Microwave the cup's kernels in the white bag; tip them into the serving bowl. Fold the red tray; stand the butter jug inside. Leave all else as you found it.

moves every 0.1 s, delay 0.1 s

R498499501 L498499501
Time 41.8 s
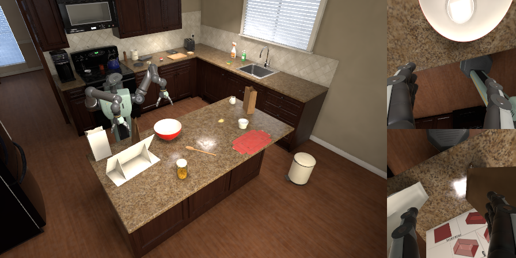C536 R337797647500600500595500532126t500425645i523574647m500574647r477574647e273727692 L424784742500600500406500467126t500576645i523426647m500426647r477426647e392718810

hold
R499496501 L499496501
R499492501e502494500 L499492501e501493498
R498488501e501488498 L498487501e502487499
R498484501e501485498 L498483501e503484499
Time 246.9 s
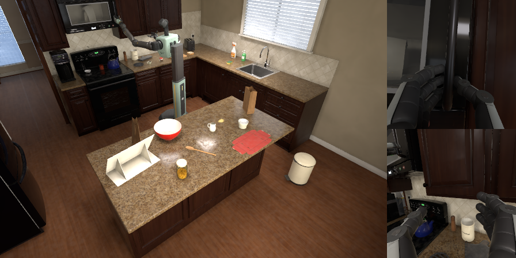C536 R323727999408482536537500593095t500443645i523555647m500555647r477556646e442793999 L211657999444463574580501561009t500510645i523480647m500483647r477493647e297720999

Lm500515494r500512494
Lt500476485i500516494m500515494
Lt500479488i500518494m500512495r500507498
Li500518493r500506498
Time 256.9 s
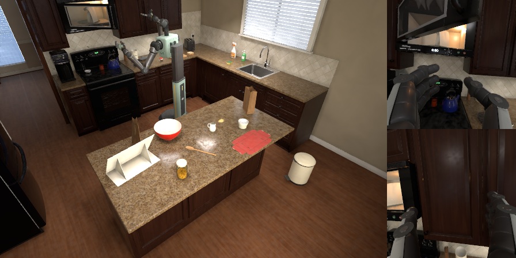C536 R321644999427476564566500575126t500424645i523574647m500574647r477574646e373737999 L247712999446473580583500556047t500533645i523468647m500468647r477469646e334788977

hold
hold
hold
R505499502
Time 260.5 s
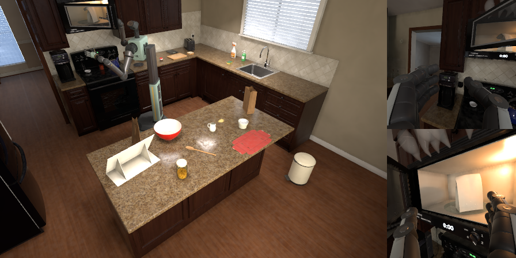C536 R187644999408476531532500595126t500424645i523574647m500574647r477574646e237737999 L176712941420473554556500583047t500533645i523468647m500468647r477469646e274788926

hold
hold
hold
hold
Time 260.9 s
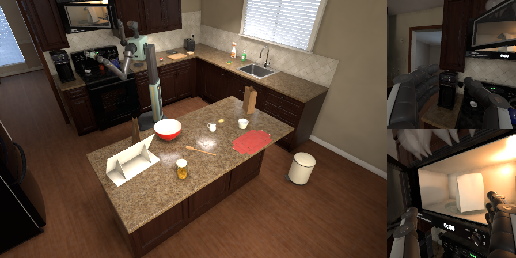C536 R186644999408476531532500595126t500424645i523574647m500574647r477574646e237737999 L175712941420473554556500583047t500533645i523468647m500468647r477469646e274788926

R484501507499505498500
R465503514498510496500
R458504520497512496500e523459550
R459505520497511496500e519461535
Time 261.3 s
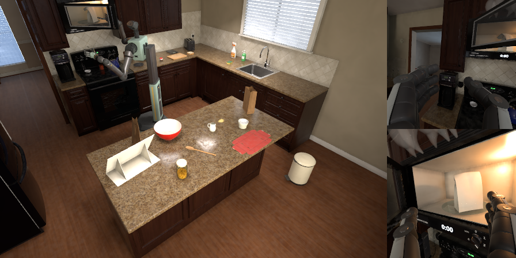C536 R181644999409478536537500593126t500424645i523574647m500574647r477574646e240730999 L175712940420473554556500583047t500533645i523468647m500468647r477469646e274788926

R460504519498511495500e512464519
R460503518497511495500e506467507
R460504518497511496500
R460505519497512496500
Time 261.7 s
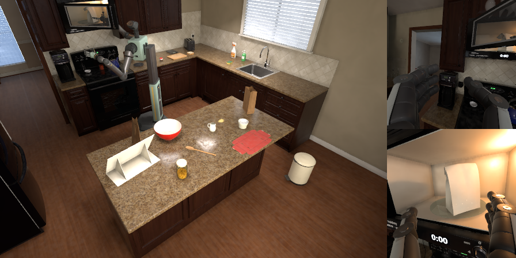C536 R160647999417487554554501584126t500424645i523574647m500574647r477574646e246714999 L175712941420473554556500583047t500533645i523468647m500468647r477469646e274788926

R462505522497512496500
R464505524497512496500
R466505527497512496500
R467504529497511497500
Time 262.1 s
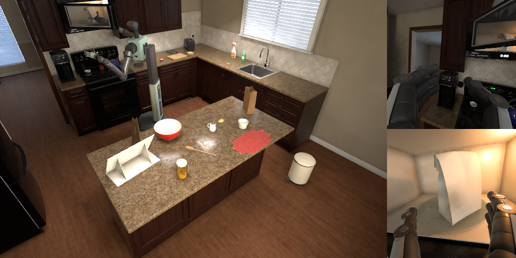C536 R143650999428495569569500572126t500424645i523574647m500574647r477574646e243702999 L175712941420473554556500583047t500533645i523468647m500468647r477469646e274788926

R470503531498509498500e489487471
R474502532499507499500e491491473
R482501526
R490499517
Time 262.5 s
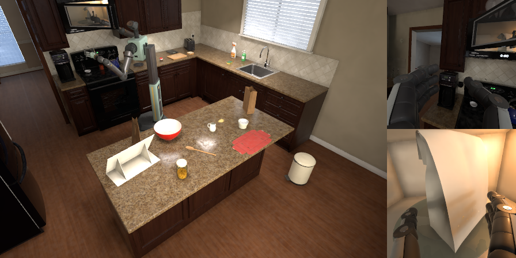C536 R129652999439501579579500561126t500424645i523574647m500574647r477574646e238696999 L175712941420473554556500583047t500533645i523468647m500468647r477469646e274788926

R494499513
R494499512
R493500512
R494500511
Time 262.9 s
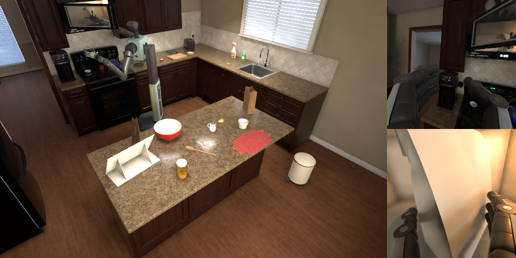C536 R124651999439500580580500561126t500424645i523574647m500574647r477574646e237694999 L175712941420473554556500583047t500533645i523468647m500468647r477469646e274788926

R497500506
hold
R503499502
hold
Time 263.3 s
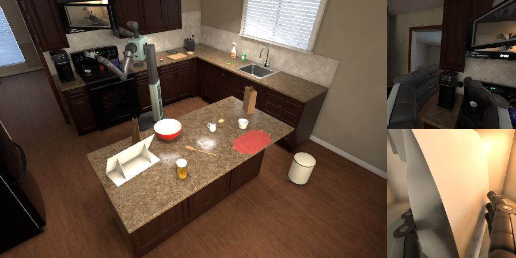C536 R122652999439500579579500561126t500424645i523574647m500574647r477574646e237693999 L175712941420473554556500583047t500533645i523468647m500468647r477469646e274788926

hold
R504500499500503500500t500503500i500498500m500498500r500497500
R505500497500505500500t500506500i500495500m500495500r500495500
R505499495500506501500m500495500r500495500
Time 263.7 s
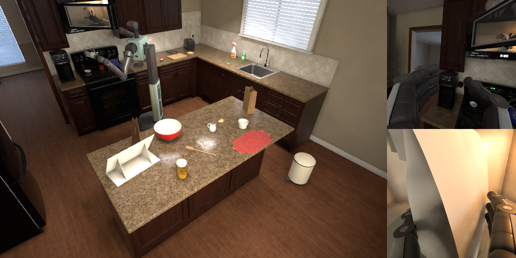C536 R122652999441500581581500559126t500425645i523574647m500573647r477574647e237693999 L175712941420473554556500583047t500533645i523468647m500468647r477469646e274788926

R506499495500506501500t500503499i500496500m500496500r500495500
R507500496500506500500t500503500i500496500m500496500r500495500
R507500497500506500500t500503500i500496500m500496500r500495500
R506500499500504500500t500503500i500496500m500496500r500496500
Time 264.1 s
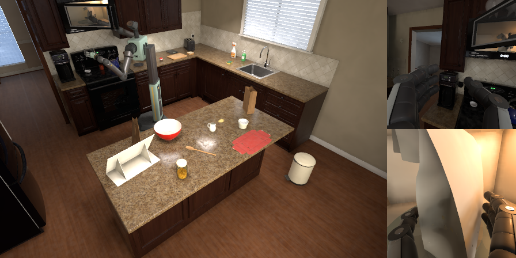C536 R123652999448500585585500552119t500430645i523567647m500567647r477566647e235691999 L175712941420473554556500583047t500533645i523468647m500468647r477469646e274788926

Rt500503500i500496500m500496500r500496500
Rt500503500i500496500m500496500r500496500
Rt500503500i500496500m500496500r500496500
Rt500503500i500496500m500496500r500496500
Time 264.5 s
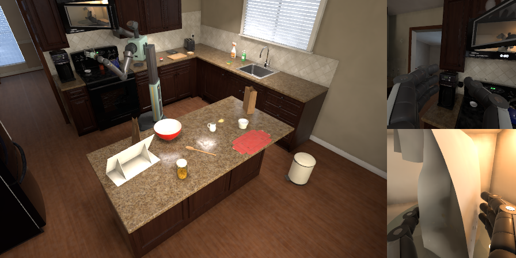C536 R124652999451500587587500549110t500434645i523562647m500562647r477561647e235690999 L175712941420473554556500583047t500533645i523468647m500468647r477469646e274788926

Rt500503500i500496500m500496500r500495500
Rt500504500i500496500m500496500r500495500
Ri500496500m500496500r500495500
Rt500504499i500496500m500496500r500495500
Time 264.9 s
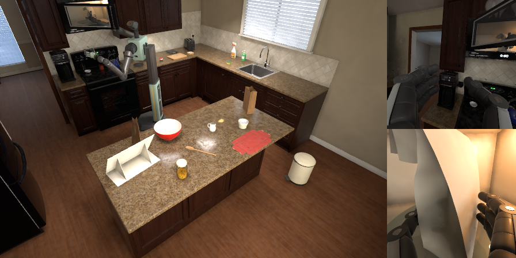C536 R124652999451500587587500549101t500438646i523557647m500557647r477556647e235690999 L175712941420473554556500583047t500533645i523468647m500468647r477469646e274788926

Rt500504499i500496500m500496500r500495500
Rt500504500i500496500m500496500r500495500
Rt500504500i500496500m500496500r500495500
Rt500504500i500496500m500496500r500495500
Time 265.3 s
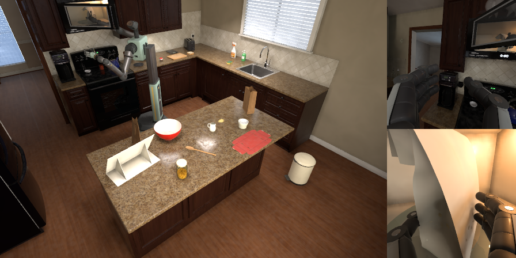C536 R124652999451500587587500549092t500442645i523553647m500552647r477551647e235690999 L175712941420473554556500583047t500533645i523468647m500468647r477469646e274788926

Rt500505500i500496500m500495500r500495500
Rt500505500i500496500m500495500r500495500
Rt500505500i500496500m500495500r500495500
Rt500505500i500496500m500495500r500495500
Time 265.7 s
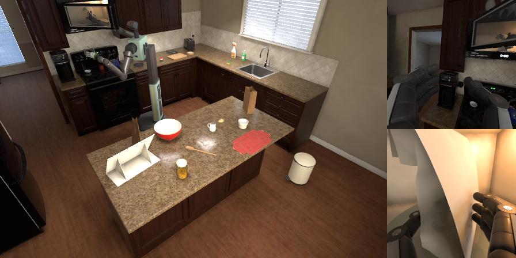C536 R124652999451500587587500549083t500446645i523548647m500547647r477547647e235690999 L175712941420473554556500583047t500533645i523468647m500468647r477469646e274788926

Rt500505500i500495500m500495500r500495500
Rt500505500m500495500r500495500
Rt500505500i500495500m500495500r500495500
Rt500505500i500495500m500495500r500495500
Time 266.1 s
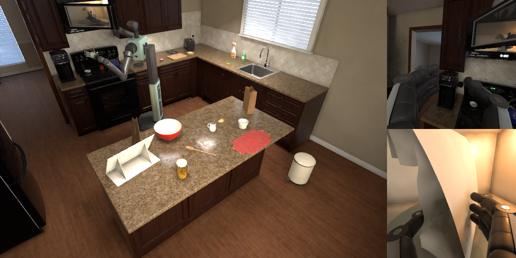C536 R124652999451500587587500549073t500451645i523543647m500541647r477543647e235690999 L175712941420473554556500583047t500533645i523468647m500468647r477469646e274788926

Ri500495500m500495500r500495500
Rt500504500i500495500m500495500r500495500
Rt500505500i500495500m500495500r500495500
Rt500505500i500495500m500495500r500495500
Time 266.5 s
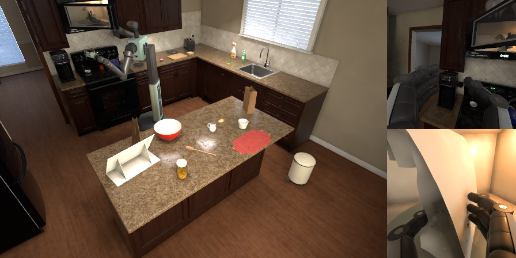C536 R124652999451500587587500549065t500454645i523538647m500536647r477540647e235690999 L175712941420473554556500583047t500533645i523468647m500468647r477469646e274788926

Rt500505500i500495500m500495500r500495500
Rt500505500i500495500m500494500r500495500
R504500501t500505500i500495500m500494500r500495500
Rt500505500i500494500m500494500r500495500
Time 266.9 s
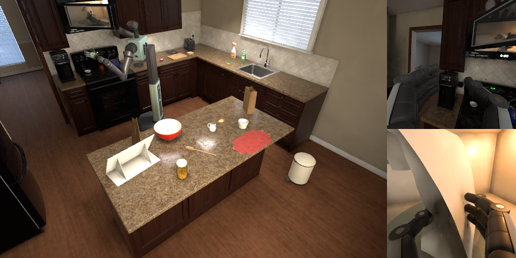C536 R124652999451500587587500549057t500457645i523532647m500532647r477537647e235690999 L175712941420473554556500583047t500533645i523468647m500468647r477469646e274788926

Rt500505500i500494500m500494500r500494500
Rt500505500i500494500m500494500
Rt500505500i500494500m500493500r500494500
Rt500505500i500494500m500493499r500494499
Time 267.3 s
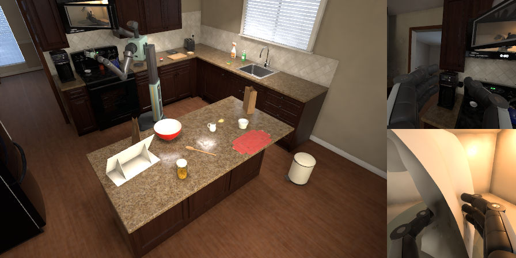C536 R124652999451500587587500549050t500460645i523525647m500527647r477534647e235690999 L175712941420473554556500583047t500533645i523468647m500468647r477469646e274788926

Rt500505500i500494500m500493499r500493499
Rt500505500i500494500m500493499r500494499
Rt500505500i500494500m500494500r500494500
Rt500506500i500494500m500494500r500495500
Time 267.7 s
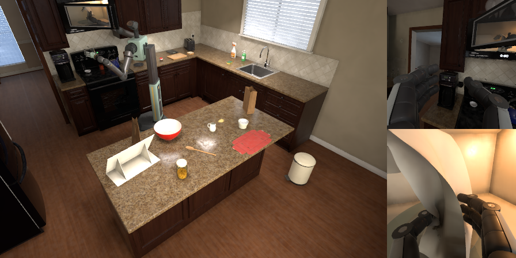C536 R124652999451500587587500549041t500463645i523518647m500521647r477528647e235690999 L175712941420473554556500583047t500533645i523468647m500468647r477469646e274788926

Ri500494500m500494500r500495500
Rt500506499i500494499m500493499r500494499
Rt500506499i500494499m500492499r500494499
Ri500494500m500492499r500494500
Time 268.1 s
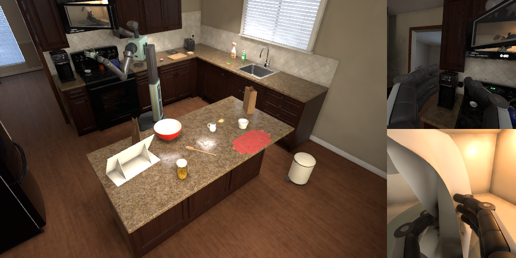C536 R124652999451500587587500549033t500466646i523512647m500516648r477525647e235690999 L175712941420473554556500583047t500533645i523468647m500468647r477469646e274788926

Rt500506500m500493499r500495500
R504496500i500495500m500492499r500494500
R506490499t500506500i500494500m500492499r500493500
R511486497501498501500t500506500i500494500m500492499
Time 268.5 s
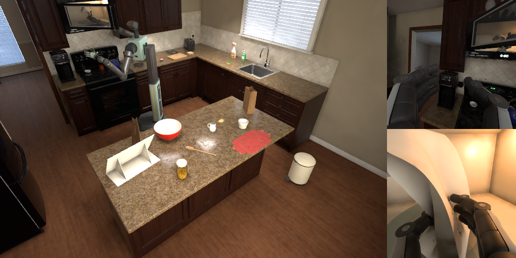C536 R124652999451500587587500549026t500469645i523506647m500512648r477521647e235690999 L175712941420473554556500583047t500533645i523468647m500468647r477469646e274788926

R517485494503496502500t500502499m500491498r500493499
R517489497504496503500t500501499m500491498r500493499
Rr500493499
Rr500494500
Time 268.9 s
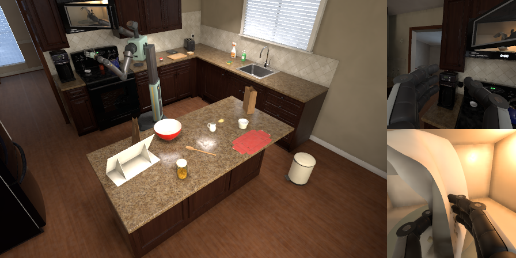C536 R128646999448496585585500552019t500469646i523501647m500507648r477514647e237691999 L175712941420473554556500583047t500533645i523468647m500468647r477469646e274788926

Rt500502500r500494500
Rt500502499r500493499
Rr500492499
Rt500502499r500492499
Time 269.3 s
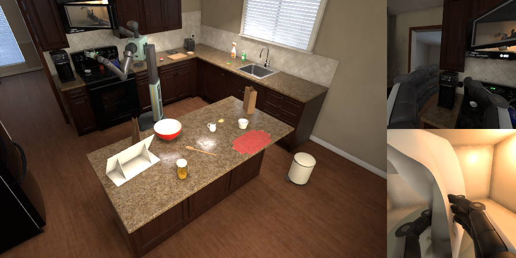C536 R129646999447495585585500553019t500467646i523500647m500504648r477509648e237691999 L175712941420473554556500583047t500533645i523468647m500468647r477469646e274788926

R505497502t500501500m500498499r500495499
Rt500508498i500497498m500495498r500496497
Rt500515497i500494497m500493497r500493496
Rt500519495i500492496m500491496r500491495
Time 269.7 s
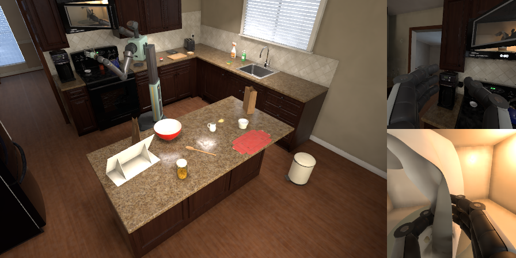C536 R129645999447495585585500553018t500466645i523500647m500502647r477506648e238690999 L175712941420473554556500583047t500533645i523468647m500468647r477469646e274788926

R501500501r500491496
Rt500515496m500492497
Rm500493497r500492497
Rr500492497
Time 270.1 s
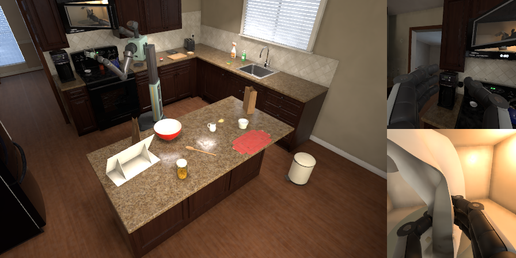C536 R129645999447495585585500553006t500474644i523496645m500498646r477502646e237690999 L175712941420473554556500583047t500533645i523468647m500468647r477469646e274788926

hold
Rt500512496
Rr500493497
Rt500512496
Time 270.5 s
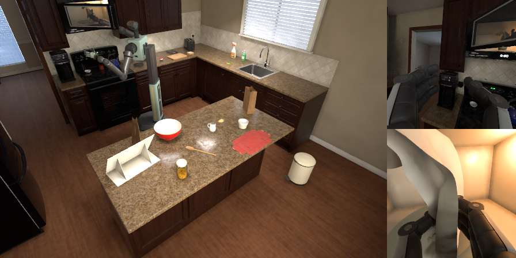C536 R129645999447495585585500553004t500476644i523496645m500498646r477500646e237690999 L175712941420473554556500583047t500533645i523468647m500468647r477469646e274788926

hold
hold
hold
hold
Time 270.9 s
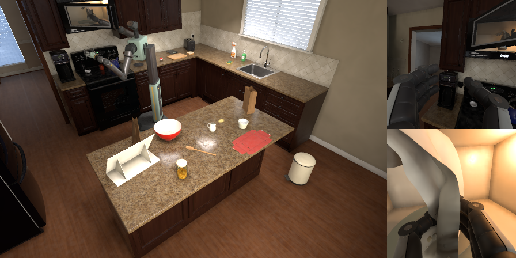C536 R129645999447495585585500553004t500476644i523496645m500498646r477500646e237690999 L175712941420473554556500583047t500533645i523468647m500468647r477469646e274788926

hold
hold
hold
hold
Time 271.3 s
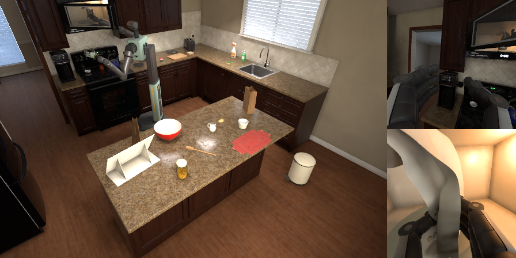C536 R129645999447495585585500553003t500476644i523496645m500498646r477500646e237690999 L175712941420473554556500583047t500533645i523468647m500468647r477469646e274788926

hold
hold
hold
hold
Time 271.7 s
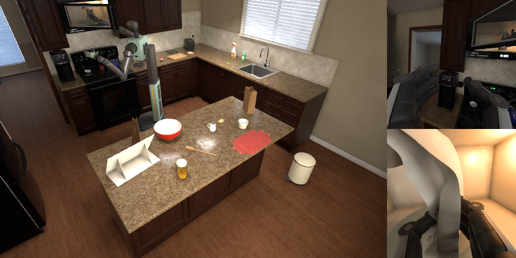C536 R129645999447495585585500553003t500477644i523496645m500497646r477500646e237690999 L175712941420473554556500583047t500533645i523468647m500468647r477469646e274788926

hold
hold
hold
hold
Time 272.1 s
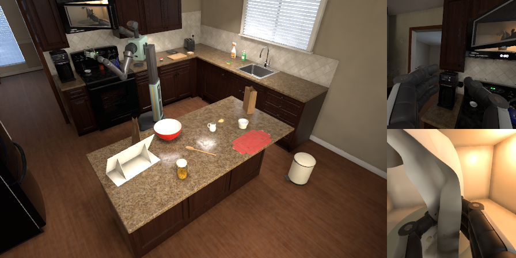C536 R129645999447495585585500553003t500477644i523496645m500497646r477500646e237690999 L175712941420473554556500583047t500533645i523468647m500468647r477469646e274788926

hold
hold
hold
hold
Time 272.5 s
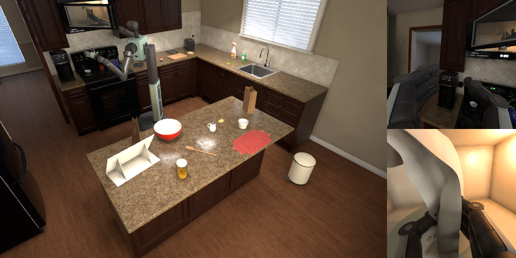C536 R129645999447495585585500553003t500477644i523496645m500497646r477499646e237690999 L175712941420473554556500583047t500533645i523468647m500468647r477469646e274788926

hold
hold
hold
hold
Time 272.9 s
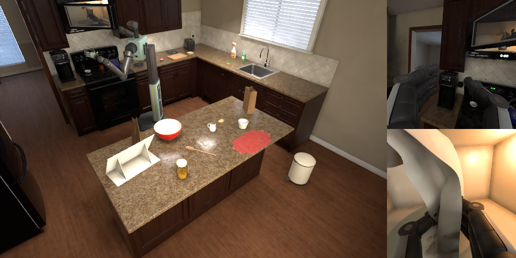C536 R129645999447495585585500553003t500477644i523496645m500497646r477499646e237690999 L175712941420473554556500583047t500533645i523468647m500468647r477469646e274788926

hold
hold
hold
hold
